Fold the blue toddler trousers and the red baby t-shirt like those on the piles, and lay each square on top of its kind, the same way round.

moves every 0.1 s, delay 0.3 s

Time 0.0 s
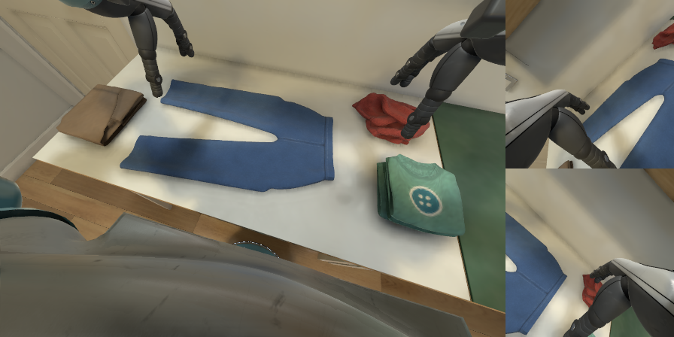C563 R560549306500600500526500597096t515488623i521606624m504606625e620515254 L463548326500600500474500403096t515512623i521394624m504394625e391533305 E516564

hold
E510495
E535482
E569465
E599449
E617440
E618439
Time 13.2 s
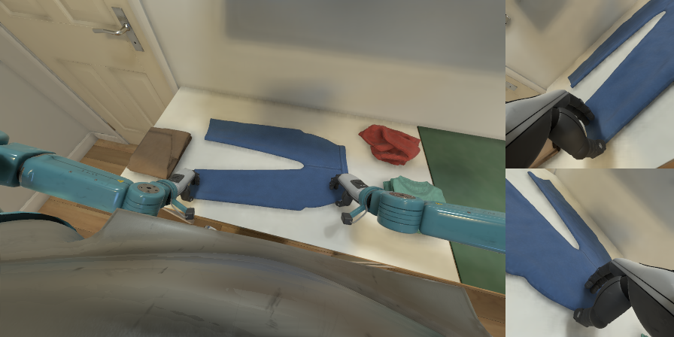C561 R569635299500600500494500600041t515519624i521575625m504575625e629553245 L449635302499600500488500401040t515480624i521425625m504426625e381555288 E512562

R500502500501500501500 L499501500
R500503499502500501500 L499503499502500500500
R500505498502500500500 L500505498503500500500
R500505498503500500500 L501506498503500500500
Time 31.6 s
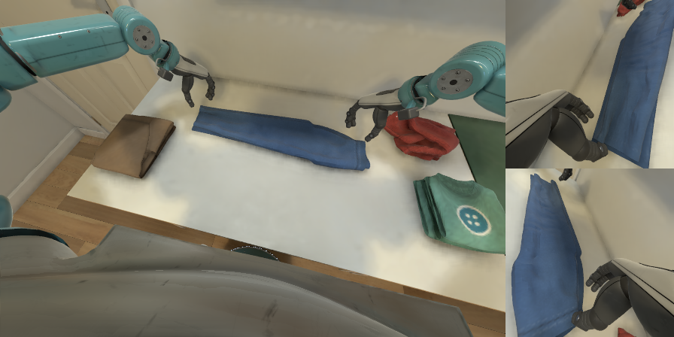C561 R577595334508599486457516589052t515513624i521581625m504580625e623534260 L456595366492599493425489434052t515487625i521420626m504419625e392536303 E512562

R502501490504483504500 L499501494501518497500
R502500491504484504500e504502490 L500501495501517496500
R502500491503484503500 L499502496501516497500
R502500491502485503500 L500501496501515497500
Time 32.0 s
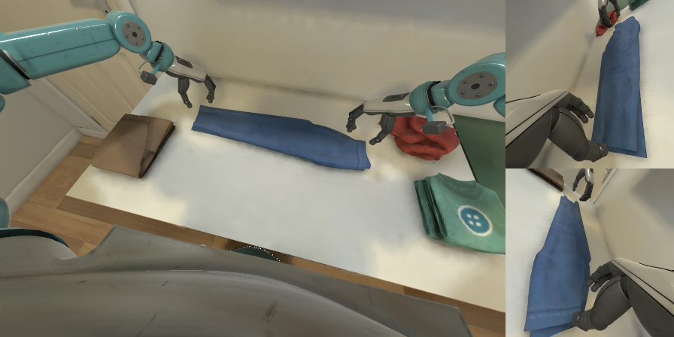C561 R577594330506600493435509576052t515513624i521581625m504580625e626536254 L456595363495600498411494455052t515487625i521420626m504419625e390537301 E512562

R502502492501485503500 L500502495500515498500
R502501494502486503500 L500502496500514498500
R502500495502487503500 L499501497500513498500
R502500495501488502500 L499502497500512497500
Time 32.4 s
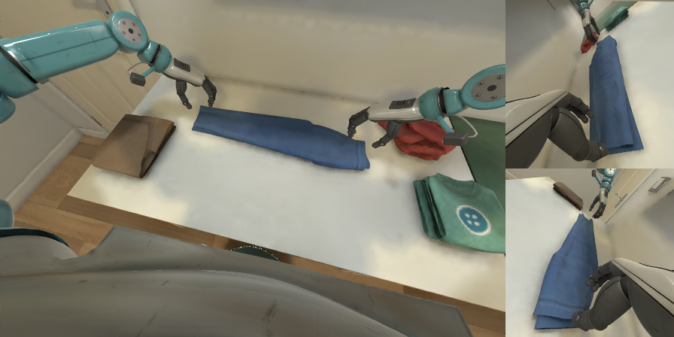C561 R578595327502600499419502559052t515513624i521581625m504580625e627538251 L456596362500600500403500477052t515487625i521420626m504419625e391540302 E512562

R501501496500489502500 L500504498500511498500
R501503497500489502500 L500506499500511498500
R501505497501490502500 L500510498500510498500
R501507497501490501500 L500513498500509499500
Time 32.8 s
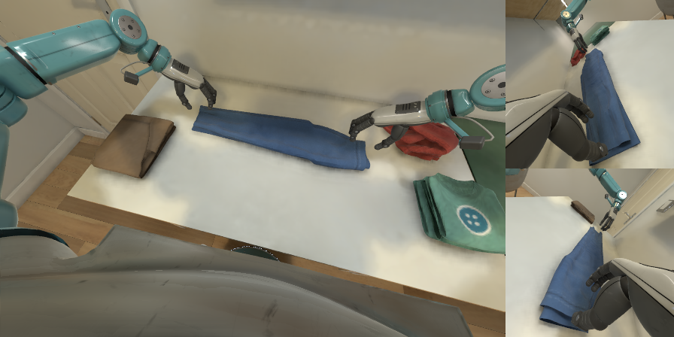C561 R579595325498600502409497542052t515513624i521581625m504580625e627540250 L456596360503600500400503497052t515487625i521420626m504419625e393542303 E512562

R502507497500491501500 L499513498500509499500
R501507498500492501500 L500513499500508499500
R501504499500495501500 L500508499500505499500
L500503500
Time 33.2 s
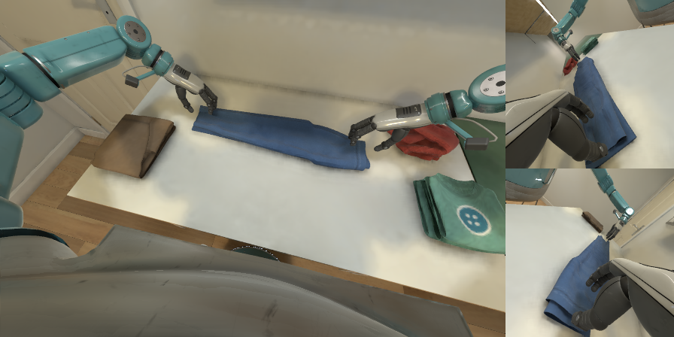C561 R579597323495600502404494528052t515513624i521581625m504580625e627542252 L456600359506600500401506512052t515487625i521420626m504419625e396545305 E512562

R500500500
hold
hold
L498501500500500501500
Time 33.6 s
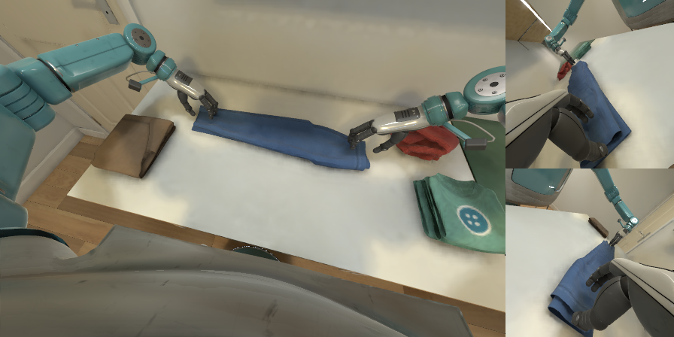C561 R580599323493600501402493520052t515513624i521581625m504580625e626544253 L456604359507600499402507520052t515487625i521420626m504419625e398547306 E512562

L495503501
L494505502500500501500
L495507501500500501500
L497508501e501499501
L498508500
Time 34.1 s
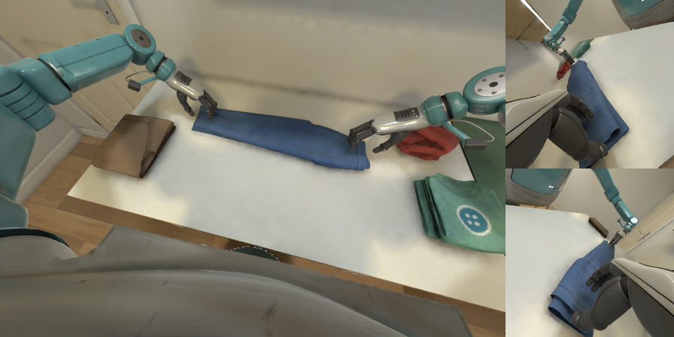C561 R580599323493600501402493520052t515513624i521581625m504580625e626544253 L455604359506600499402506520052t515487625i521420626m504419625e398547306 E512562

L500507500
L500507500
hold
hold
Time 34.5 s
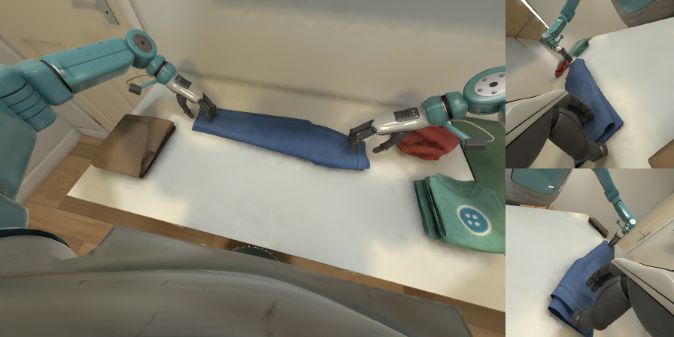C561 R579599323493600501402493520052t515513624i521581625m504580625e626544253 L453608360505600499402505520052t515487625i521420626m504419625e398547306 E512562

hold
L501501500t500495500i500503500m500503500
L503501499t500492500i500505500m500505500
L504501499i500505500m500505500
L504501499t500495500i500505500m500505500
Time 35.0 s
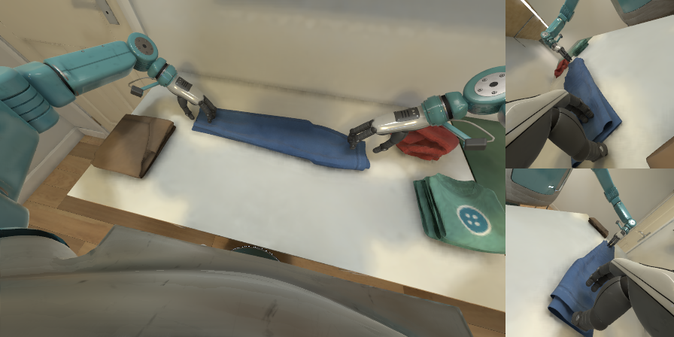C561 R580599323493600501402493520052t515513624i521581625m504580625e626544253 L453609360505600499402506520051t515486625i521420626m504420625e399548306 E512562

L503501499t500495500i500506500m500505500
L503501500t500495500i500506500m500505500
L504502500t500495500i500506500m500505500
L503502499t500494500i500506500m500505500
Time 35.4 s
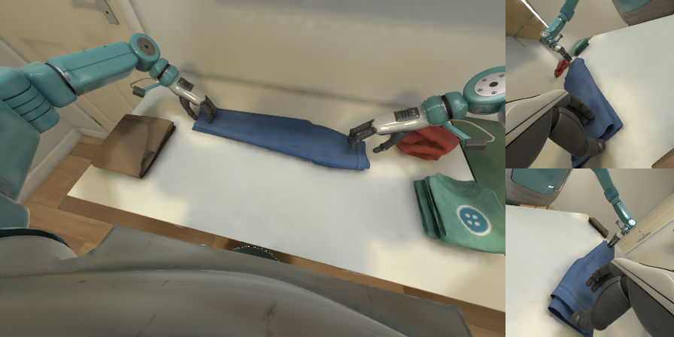C561 R580599323493600501402493520052t515513624i521581625m504580625e626544253 L455609359506600499402506520038t515479625i521426626m504426625e399548306 E512562

L503502499t500494499i500506499m500505500
L503502499t500494499i500506499m500505500
L503502499t500495500i500506500m500505500
L503502500t500496500m500505500
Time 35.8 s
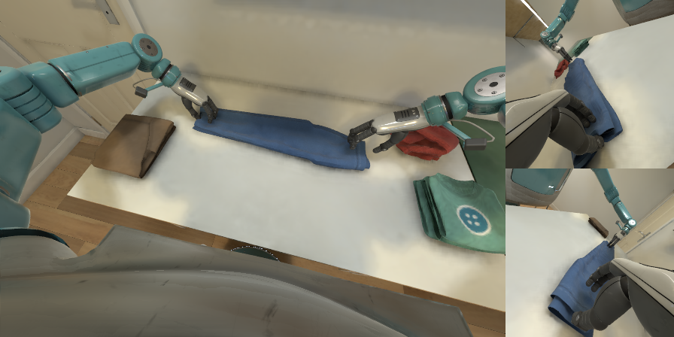C561 R580599323493600501402493520052t515513624i521581625m504580625e626544253 L457609359506600499402506520026t515473625i521433626m504432625e399548306 E512562

L503502500t500496500i500505500m500505500
L503503499t500494500i500506500m500505500
L503503499i500506500m500505500
L503503499t500494500i500506500m500505500
